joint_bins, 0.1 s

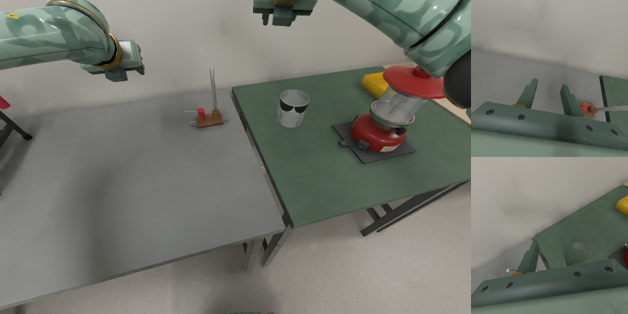R joints 109 21 -73 81 78 -105 -83, 724 -123 311, 78 -11 -62, -15 -99 -1, 43. L joints 118 43 -103 97 77 -79 -84, 700 252 208, 73 13 -67, 17 -99 0, 46. Torso joints 211. Base. Camera 201 -3 458, 63 -3 -78, -4 -100 0

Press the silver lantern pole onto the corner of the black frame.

128 128 128 127 128 128 128 99 128 128 128 127 128 128 128 106 128 133 120 124
